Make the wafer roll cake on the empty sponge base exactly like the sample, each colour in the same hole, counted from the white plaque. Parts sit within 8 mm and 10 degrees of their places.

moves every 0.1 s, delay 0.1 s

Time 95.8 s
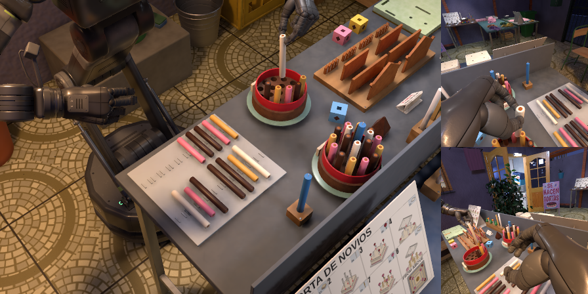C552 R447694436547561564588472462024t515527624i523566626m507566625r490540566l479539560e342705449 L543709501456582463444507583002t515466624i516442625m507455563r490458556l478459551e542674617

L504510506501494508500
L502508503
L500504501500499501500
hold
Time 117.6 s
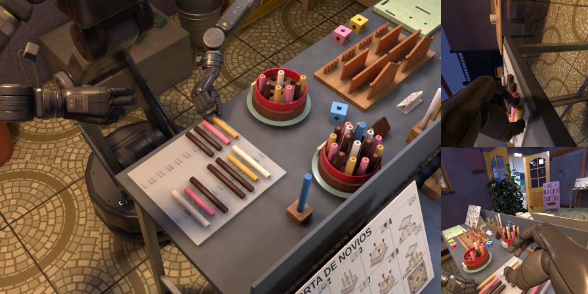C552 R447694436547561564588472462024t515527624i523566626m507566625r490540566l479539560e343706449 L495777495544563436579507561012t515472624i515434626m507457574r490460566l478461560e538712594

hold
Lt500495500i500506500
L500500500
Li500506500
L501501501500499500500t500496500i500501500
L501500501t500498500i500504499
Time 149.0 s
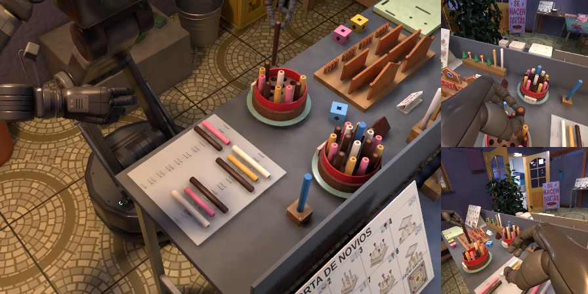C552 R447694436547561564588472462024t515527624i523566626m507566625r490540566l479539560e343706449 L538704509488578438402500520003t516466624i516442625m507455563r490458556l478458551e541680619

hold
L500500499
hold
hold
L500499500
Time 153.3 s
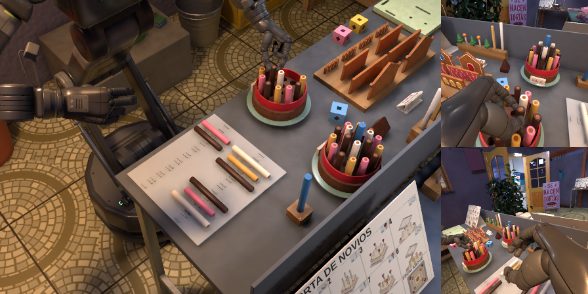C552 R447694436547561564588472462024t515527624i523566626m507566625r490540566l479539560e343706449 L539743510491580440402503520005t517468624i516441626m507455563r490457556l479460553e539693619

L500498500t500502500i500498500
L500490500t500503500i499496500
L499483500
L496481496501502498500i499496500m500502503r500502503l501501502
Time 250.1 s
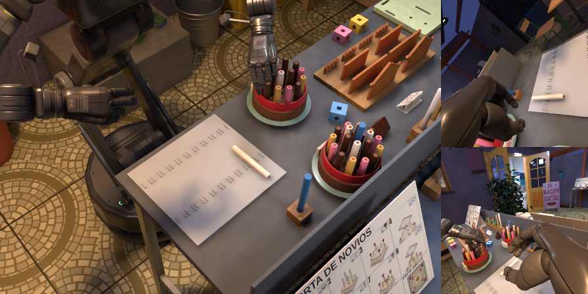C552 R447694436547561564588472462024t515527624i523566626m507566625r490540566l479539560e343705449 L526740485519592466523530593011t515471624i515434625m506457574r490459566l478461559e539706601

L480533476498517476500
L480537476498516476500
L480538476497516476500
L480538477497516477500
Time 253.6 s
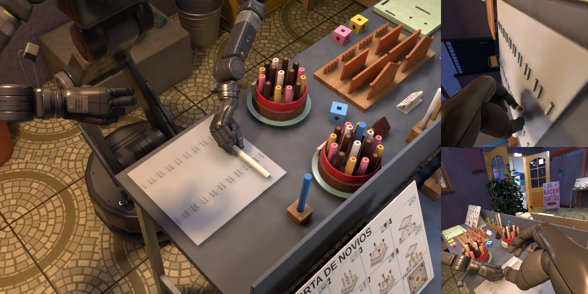C552 R447694436547561564588472462024t515527624i523566626m507566625r490540566l479539560e343705449 L511777464552563443574500567006t515468625i515438626m506456574r490459566l478461559e527727579

Lt501497499i501504499
Lt501492497i501508497m500500497r500500497l501499498
Lt501491497i501508497l501499497
L500499501t501490497i501509497m500500497r500500497
L500492501t501491498m500500497r500500497l501500498
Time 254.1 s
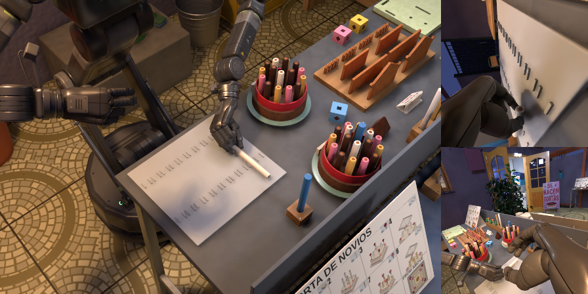C552 R447694436547561564588472462024t515527624i523566626m507566625r490540566l479539560e343705449 L511777464552563443574500567003t515467624i516440625m506456572r490459564l479461557e527727579

L500483501m500500497r500500497l501500498
L504474504501498503500m500500497l500500498
L507468507502496507500m500500497r500500497l500500498
L512462512503494512500i501509497m500500497l500500498
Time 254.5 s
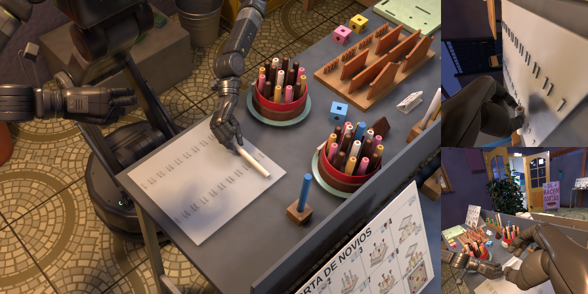C552 R447694436547561564588472462024t515527624i523566626m507566625r490540566l479539560e343706449 L511772464552564443573500568002t515465624i516441625m507456569r490459560l479461555e529725580

L515456515504492515500
L519450519505491518500t500491497m500500497r500499498l500499498
L520448521506490520500t501490497i502510497m500500497
L522447522507489522500t501489497
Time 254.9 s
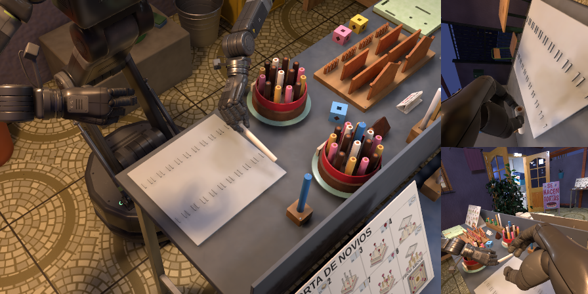C552 R447694436547561564588472462024t515527624i523566626m507566625r490540566l479539560e343706449 L516757470545575452565509575002t515465624i516441625m507456566r490459558l479460553e536714584

L523448523507488523500m500499498r499499499l500499499e517460518
L524448524507488523500
L525449524507488523500
L525450524507487524500t500490497r500499499l500499500
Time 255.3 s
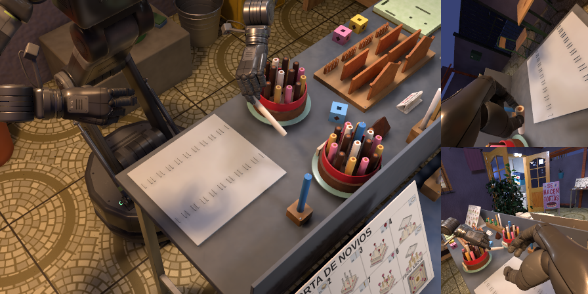C552 R447694436547561564588472462024t515527624i523566626m507566625r490540566l479539560e343706449 L523740477529588463551518584002t516465624i516441625m507455563r490458557l478459551e543699591

L526453525507487525500
L526455526507487525500
L527458526508487525500
L527463526508487525500
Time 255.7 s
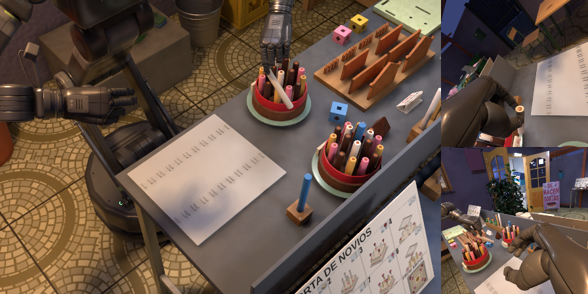C552 R447694436547561564588472462024t515527624i523566626m507566625r490540566l479539560e343706449 L533720488502597476526523594002t515465624i516441625m507455563r490457556l478458551e545690599

L527467526508487525500
L526472527507487525500
L526477527507487525500
L526484526507488524500
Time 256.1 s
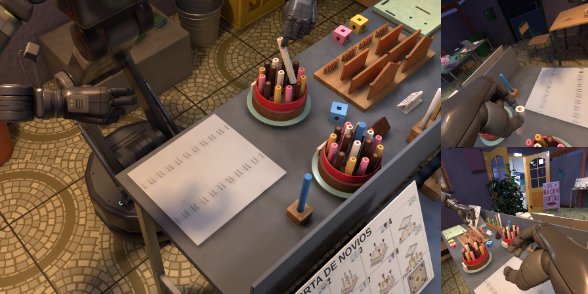C552 R447694436547561564588472462024t515527624i523566626m507566625r490540566l479539560e343706449 L541708497476596483506518598002t515465624i516441625m507455563r490457556l478458551e545686604

L525488525507488524500e499493509
L522493522507489521500
L518498519506491517500
L512505513504494511500
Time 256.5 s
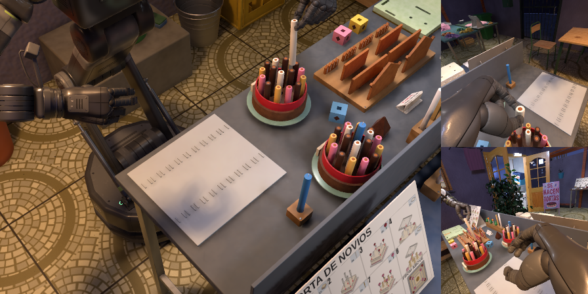C552 R447694436547561564588472462024t515527624i523566626m507566625r490540566l479539560e343706449 L551702508447584486483506598002t515465624i516441625m507455563r490457556l478458551e544683608

L506510508502497507500
L502508504
Lt502490497
L500500501
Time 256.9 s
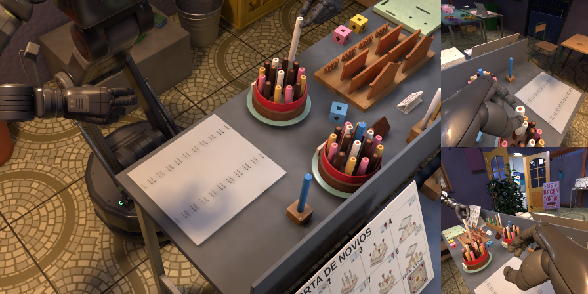C552 R447694436547561564588472462024t515527624i523566626m507566625r490540566l479539560e343706449 L554704511438577485477500597002t515465624i516441625m507455563r490457556l478458551e544684609

hold
hold
hold
hold
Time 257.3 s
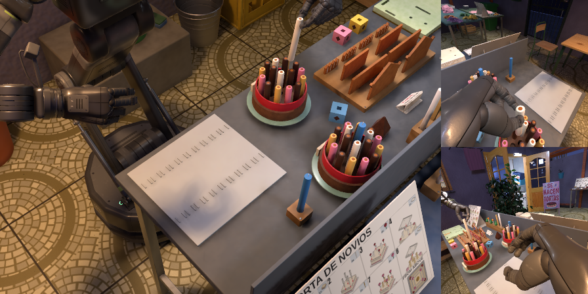C552 R447694436547561564588472462024t515527624i523566626m507566625r490540566l479539560e343706449 L554704511439578486477500597002t516465624i516441625m507455563r490457556l478458551e544684610

L499499499
hold
hold
hold
Ll501501501
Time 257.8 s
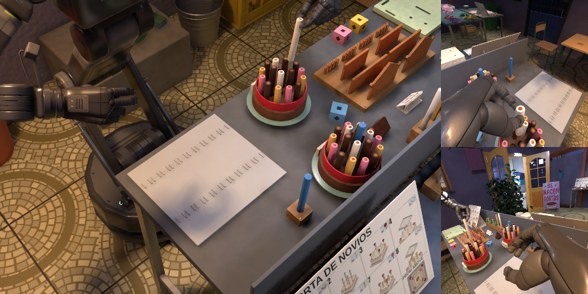C552 R447694436547561564588472462024t515527624i523566626m507566625r490540566l479539560e343706449 L554704511439578486477500597002t516465624i516441625m507455563r490457556l478458551e544684609

hold
hold
Ll501501501
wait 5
L500505501500500498500
L501513501501500497500
L501524502501500495500
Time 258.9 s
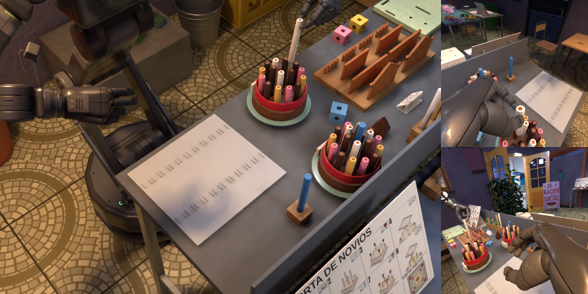C552 R447694436547561564588472462024t515527624i523566626m507566625r490540566l479539560e343706449 L554706511440578486477500597002t516465624i516441625m507455563r490457556l479460552e544685609

L500532502501500495500
L500540502501500496500
L500542501
L500539500
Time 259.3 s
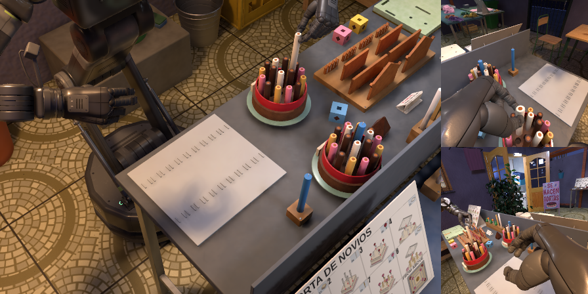C552 R447694436547561564588472462024t515527624i523566626m507566625r490540566l479539560e343706449 L554719512444582487477500597002t516465624i516441625m507455563r490457556l479460552e543688611

L500533500
L500526500
L499520501e499503500
L499514500
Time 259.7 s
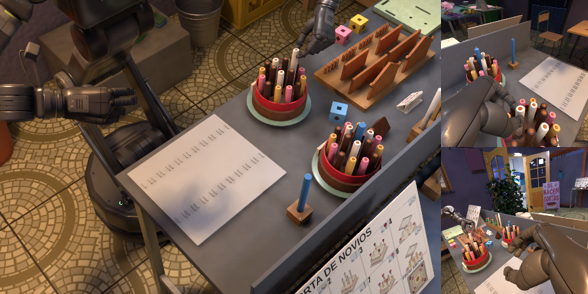C552 R447694436547561564588472462024t515527624i523566626m507566625r490540566l479539560e343706449 L555730512444582487477500597002t516465624i516441625m507455563r490457556l479460552e542692611

L499511501
L500510500
L500510501
L499511500
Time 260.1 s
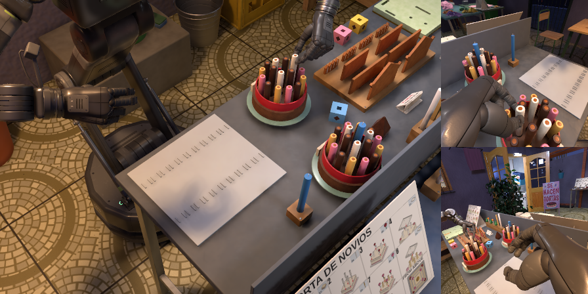C552 R447694436547561564588472462024t515527624i523566626m507566625r490540566l479539560e342705449 L555736512444582487477500597002t516465624i516441625m507455563r490457556l479460552e542693611

L499513501
L499514500
L500513501
L500508500
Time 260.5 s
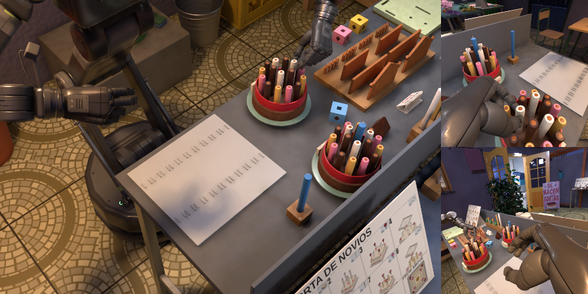C552 R447694436547561564588472462024t515527624i523566626m507566625r490540566l479539560e342705449 L554741512444582487477500597002t516465624i516441625m507455563r490457556l479460552e542695610

hold
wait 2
Lt501495499i501505499l500501501
L500498501t499500500i500501500l500500501
Lt500501500i500499500l500499500
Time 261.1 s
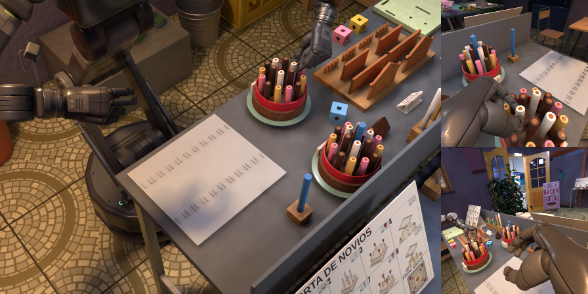C552 R447694436547561564588472462024t515527624i523566626m507566625r490540566l479539560e343705449 L554743512444582487477500597002t516465624i516441625m507455563r490457556l479460552e541696610

Lt500502500i500499500l500499500
Li500498500
L499497500t500502500i499497500
L499490500t500503500i499496500
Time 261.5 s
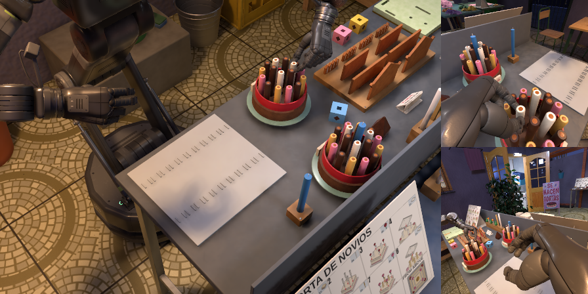C552 R447694436547561564588472462024t515527624i523566626m507566625r490540566l479539560e342705449 L555743512444582487477500597006t516467625i516439626m507455563r490457556l478459552e541696610

L499482500t500504500i500498500m500500502r500501502l501500501
L500475497500498500500i500499500m500503504r500503503l500500502
L500474491499496500500t499502500m500500505r500502506l501503503
L499479478498492501500i499499500m500502505r500501504l501502505
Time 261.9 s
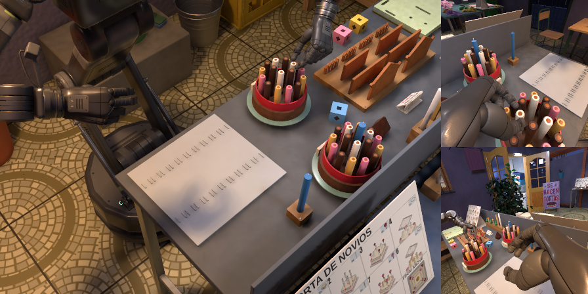C552 R447694436547561564588472462024t515527624i523566626m507566625r490540566l479539560e343705449 L554739511444582487477500597010t516471625i516435626m507455564r490458557l478459553e542694610

L499487466498487502500m500500507r500500503
L498494454497483503500r500500502
L498497448497480503500m499499504r500500502l500500502e505501475
L497499444496478503500r500500502e505500471
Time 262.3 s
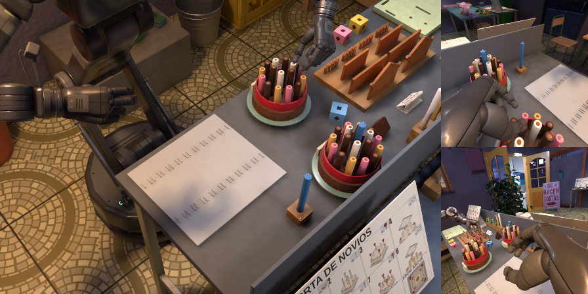C552 R447694436547561564588472462024t515527624i523566626m507566625r490540566l479539560e342705449 L554732499445580476462501593011t515472625i515434626m507457572r490460562l479461558e543694606

L497500443496478503500m500500501r500500502e505498467
L497500443496478503500m500500501r500500502l500499501e503500464
L497500443496478502500r500500502
L497500443496477502500
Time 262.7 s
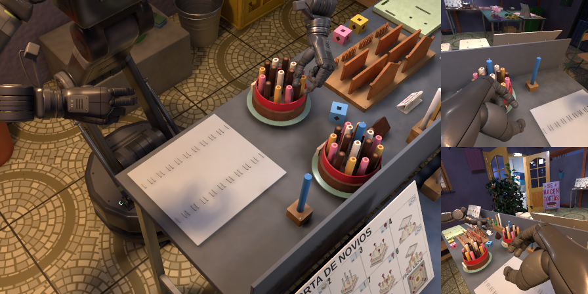C552 R447694436547561564588472462024t515527624i523566626m507566625r490540566l479539560e343706449 L553732477451576458438503578011t515472625i515434626m506457574r490460565l478461559e545694593

L496500442496477503500
L497500443496477503500
L497499443496477503500
L497500443496477502500
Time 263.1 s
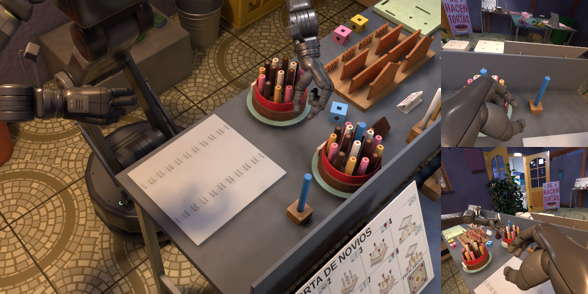C552 R447694436547561564588472462024t515527624i523566626m507566625r490540566l479539560e342705449 L552732454462572442418503557011t515472625i515434626m506457574r490460566l478461560e543697575

L497501443496477503500
L497501444496477503500
L497501446496478503500
L497502453497480502500
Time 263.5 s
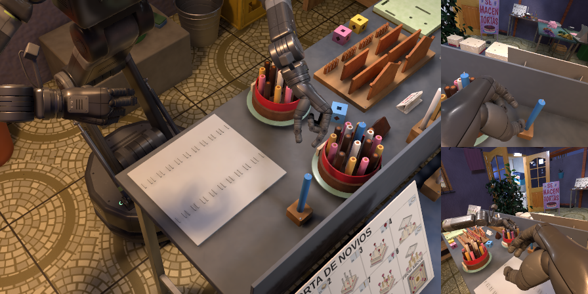C552 R447694436547561564588472462024t515527624i523566626m507566625r490540566l479539560e342705450 L552731434476568431406502535011t515472625i515434626m506457574r490460566l478461560e533703552

L498503461498483501500
L499505473498488501500
L499506483499492501500
hold
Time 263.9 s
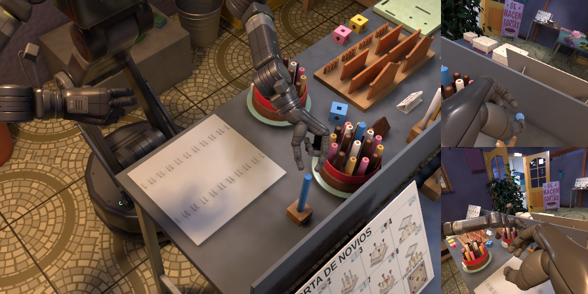C552 R447694436547561564588472462024t515527624i523566626m507566625r490540566l479539560e342705450 L551732416491565425401500512011t515472625i515434626m506457574r490460566l478461560e518701533

L500501499
hold
hold
hold
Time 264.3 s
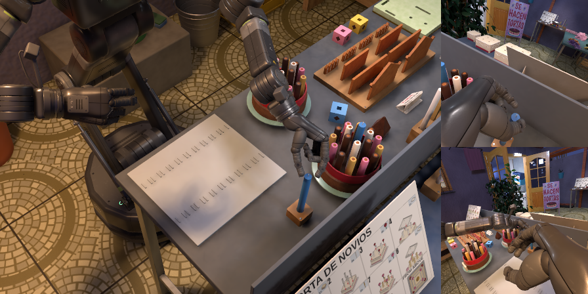C552 R447694436547561564588472462024t515527624i523566626m507566625r490540566l479539560e342705449 L551734413494565424400499507011t515472625i515434626m506457574r490460566l478461560e515701529

hold
hold
L500498503
hold
hold
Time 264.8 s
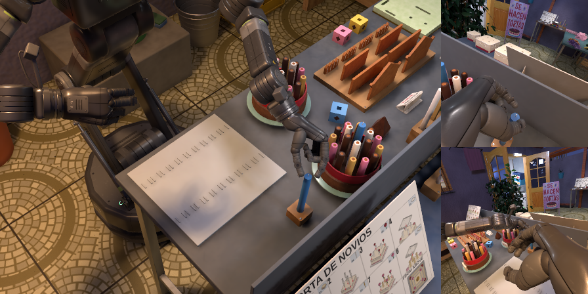C552 R447694436547561564588472462024t515527624i523566626m507566625r490540566l479539560e342705449 L551734413494565424400500507011t515472625i515434626m506457574r490460566l478461560e515701529

hold
L500504501
L500510501
L499514501
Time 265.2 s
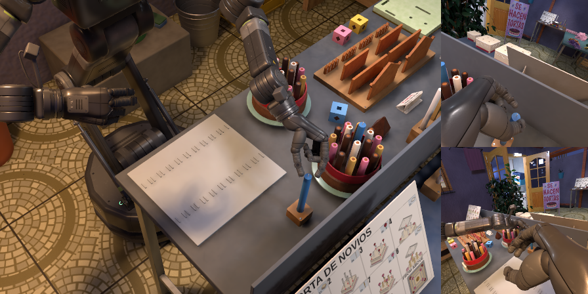C552 R447694436547561564588472462024t515527624i523566626m507566625r490540566l479539560e342705449 L551735413494565424400500507011t515472625i515434626m506457574r490460566l478461560e515701530

L500513502
L500509502
hold
hold
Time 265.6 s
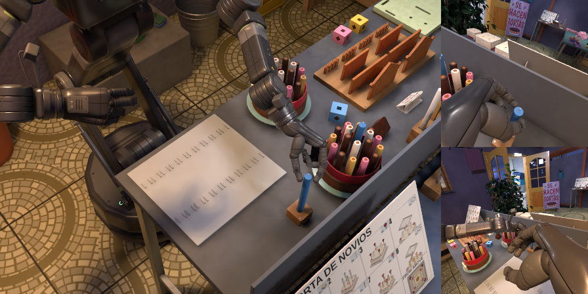C552 R447694436547561564588472462024t515527624i523566626m507566625r490540566l479539560e342705450 L551740413494565424400500507011t515472625i515434626m506457574r490460566l478461560e513703529

hold
Lt500494500i501506500
L500499501
Li501507500
Lt500499499i500503499
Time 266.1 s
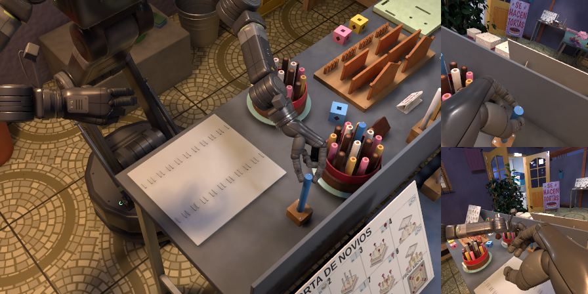C552 R447694436547561564588472462024t515527624i523566626m507566625r490540566l479539560e342705449 L551740413494565424400500507006t515468625i516438626m506457574r490460566l478461560e513703529

Lt500495498i500507498m500500499r500500499l501500499
Lt501489497i501510497m500500497r500500497l501500497
Lt501486496i502512496
L500497502i502511496m500500497r500500497
L499490502i502512496m500500497r500500497l501500497e505495501
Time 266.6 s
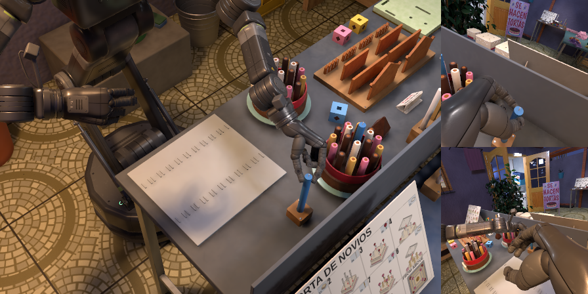C552 R447694436547561564588472462024t515527624i523566626m507566625r490540566l479539560e342705449 L551740413494565424400500507005t515468624i515440626m506456572r490460564l479461558e512703529

L500479502m500500497
L500465502m500500497r500500497
L500456505m500500497r500500497l500500498
L499453515499499500500
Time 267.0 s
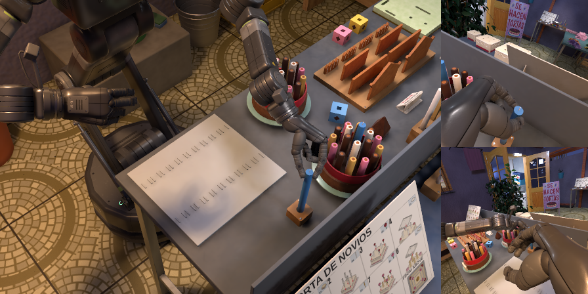C552 R447694436547561564588472462024t515527624i523566626m507566625r490540566l479539560e342706449 L551733413494565424400500507004t515467624i516440626m506456568r490460561l479461555e515700530

L499457529m500500497r500499497l500500498e529494527
L498463543500499500500e534499538
L497469552500499500500m500500497l500499498e534501543
L496476557500498500500e530504546
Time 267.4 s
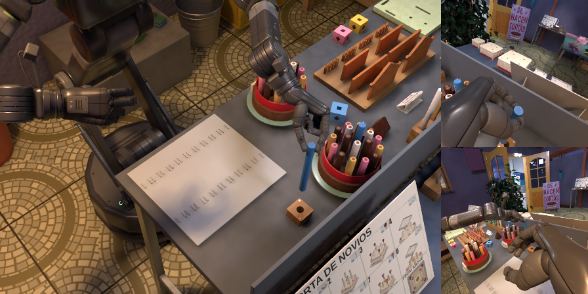C552 R447694436547561564588472462024t515527624i523566626m507566625r490540566l479539560e342705449 L550719419495564423400500506004t515467624i516440626m506456566r491460558l479460553e525698539

L495478558500498500500m500499498r499499499
L495479559500498500500
L495479560500498500500r499498499l500499499
L496480560500498500500e518496546
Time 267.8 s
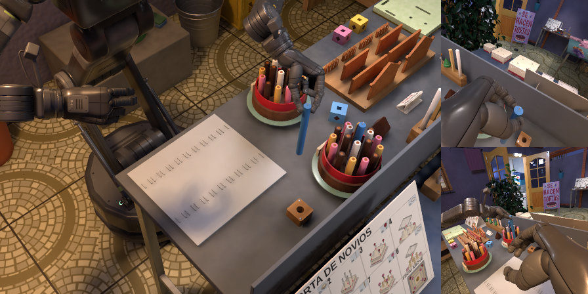C552 R447694436547561564588472462024t515527624i523566626m507566625r490540566l479539560e342705450 L549708443498564423400500503004t515467624i516440626m506455563r490459556l479459551e536699557

L496481560501498500500
L496481561501498501500
L496482561500498501500
L496483561500498500500e508491550
